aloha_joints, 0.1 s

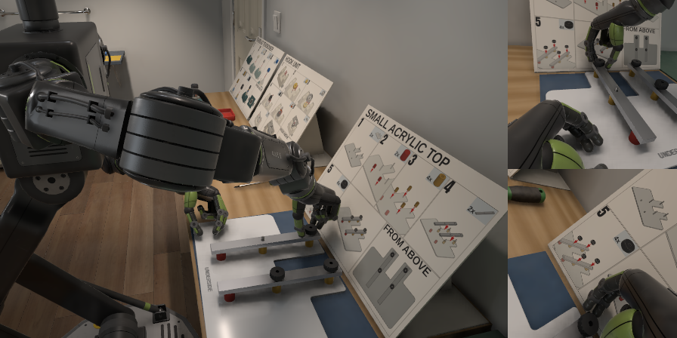R joints 101 55 -127 107 61 -29 41, 499 -221 59, 1 0 -100, 87 49 1, 32, tips 15 23 124, 24 70 125, 7 70 125, -10 40 66, -22 39 59. L joints 2 10 -60 122 -10 -61 79, 290 -137 28, -1 -71 -71, -100 2 -1, 20, tips 15 -29 124, 24 -64 125, 7 -64 125, -10 -40 67, -21 -39 60. Torso joints 409. Base. Camera 229 -824 544, 21 86 -47, 97 -24 0
[0.037, 0.179, -1.044, 2.136, -0.181, -1.069, 1.371, 0.21, 0.015, -0.029, 0.124, 0.024, -0.064, 0.125, 0.007, -0.064, 0.125, -0.010, -0.040, 0.067, -0.021, -0.039, 0.060, 1.766, 0.962, -2.213, 1.867, 1.068, -0.505, 0.711, 0.34, 0.015, 0.023, 0.124, 0.024, 0.070, 0.125, 0.007, 0.070, 0.125, -0.010, 0.040, 0.066, -0.022, 0.039, 0.059, 0.409, 0.000, 0.000, 0.000]

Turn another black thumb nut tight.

[0.037, 0.180, -1.042, 2.127, -0.174, -1.072, 1.372, 0.23, 0.015, -0.029, 0.124, 0.024, -0.064, 0.125, 0.006, -0.068, 0.126, -0.010, -0.040, 0.066, -0.021, -0.039, 0.060, 1.831, 0.934, -2.304, 1.798, 1.432, -0.384, 0.254, 0.34, 0.015, 0.023, 0.124, 0.024, 0.071, 0.125, 0.007, 0.070, 0.125, -0.010, 0.040, 0.066, -0.021, 0.039, 0.059, 0.408, 0.000, 0.000, 0.000]
